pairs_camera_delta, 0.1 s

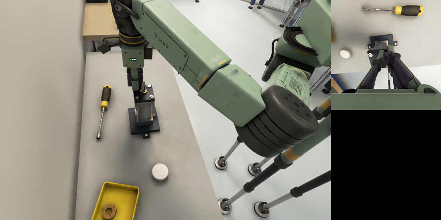R -90 -79 589, -8 62 78, -8 -78 62, 6. Base. Camera 584, 8 -62 -78

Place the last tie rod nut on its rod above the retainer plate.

position x=-1 y=-1 z=+1 rotation rx=+0.6 ry=-4.0 rz=-5.2 grip=+15 | base forward=+0 left=+0 turn_left=+0.0
